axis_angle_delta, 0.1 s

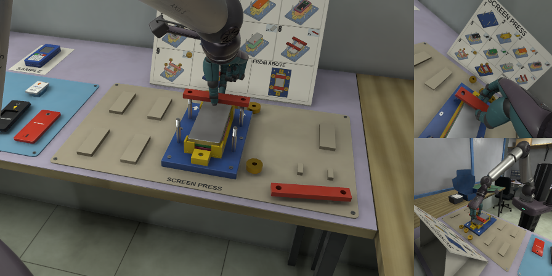R 612 123 85, 0 1 -100, 86 52 0, 18, tips 15 30 124, 23 64 125, 7 63 125, -10 43 56, -22 42 51. Camera 105 -317 503, 58 53 -62, 68 -73 2

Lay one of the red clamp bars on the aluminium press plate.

position: 0.0 0.1 -1.4; rotation: 0.72 0.39 0.57 0.2; gripper: 0.3; thumb: 0.1 2.0 -0.7; index: -0.1 -1.0 -0.3; middle: -0.1 -0.9 -0.4; ring: 0.0 0.0 0.0; little: 0.1 -0.1 0.1
